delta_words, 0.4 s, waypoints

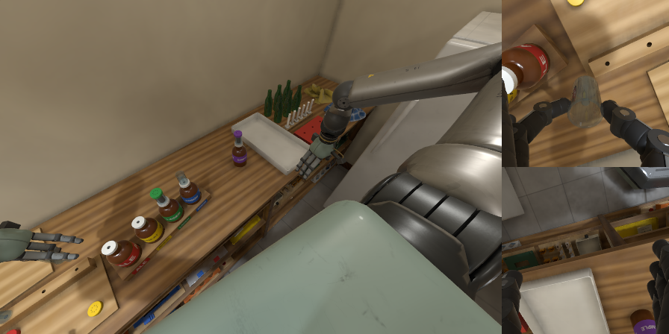R 269 564 448, 1 100 0, -85 1 -52, 126, tips 0 -75 145, 23 74 147, 0 74 147, -23 74 147. L -603 557 105, 0 100 0, -98 0 -21, 29, tips 0 24 145, 23 -86 142, 0 -22 146, -23 -80 144. Base. Camera 1661, 0 79 61, 100 0 0

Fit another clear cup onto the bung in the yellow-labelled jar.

R down 1 tipleft 1 L right 70 up 40 away 50 tipaway 0 close 14t500489497i500497498m500516495r500502501 B500500500
